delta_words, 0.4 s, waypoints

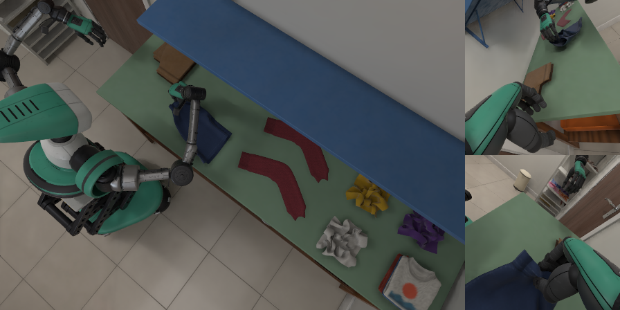R -254 1129 578, -9 100 5, -79 -10 61, 0, tips 16 33 122, 21 48 125, 4 45 124, -12 47 122, -27 49 110. L -644 1071 848, 16 99 -4, -96 17 23, 43, tips 15 -18 124, 21 -76 126, 4 -76 125, -13 -76 121, -27 -78 109. Base. Camera 1219, 0 96 27, 100 0 0

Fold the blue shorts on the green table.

R right 11 up 23 near 9 tipaway 2 tipleft 2t505534484i497477487m502491494r500500500l500500500 L right 0 open 1t500501500i500500500m500500500r500500500l500501500 B500500500
